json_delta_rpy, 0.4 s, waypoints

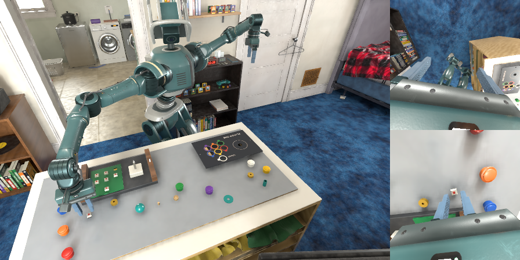R 180 -775 908, 0 0 -100, -54 -84 0, 27. L 371 347 1172, 0 0 -100, 50 -86 0, 110. Base. Camera 761 -941 1573, -43 69 -58, 85 52 -2

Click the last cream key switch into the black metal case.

{"right": {"position": {"x": 2.2, "y": 0.5, "z": -21.2}, "rotation": {"roll": -0.3, "pitch": 0.0, "yaw": 1.0}, "grip": 0.24}, "left": {"position": {"x": -0.2, "y": 0.1, "z": 0.0}}, "base": {"forward": 0.0, "left": 0.1, "turn_left": 0.0}}
